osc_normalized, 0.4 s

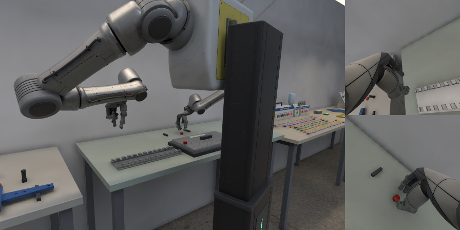R 535 -499 894, -1 0 -100, 99 -16 -1, 31, tips 15 27 134, 26 75 135, 7 75 135, -11 43 71. L 452 95 1037, 0 0 -100, -100 -2 0, 20, tips 15 -26 134, 17 -76 136, 7 -47 80, -11 -43 71. Base. Camera -341 658 1261, 63 -75 -18, -77 -64 2

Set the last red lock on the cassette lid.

[-0.002, 0.005, -0.025, 0.000, 0.000, 0.000, 0.39, 0.000, 0.000, 0.000, 0.000, 0.000, 0.000, 0.000, 0.000, 0.000, 0.000, 0.000, 0.000, 0.000, 0.000, 0.000, 0.000, 0.000, 0.000, 0.63, 0.000, 0.000, 0.000, 0.000, 0.000, 0.000, 0.000, 0.000, 0.000, 0.000, 0.000, 0.000, 0.000, 0.000, 0.000]
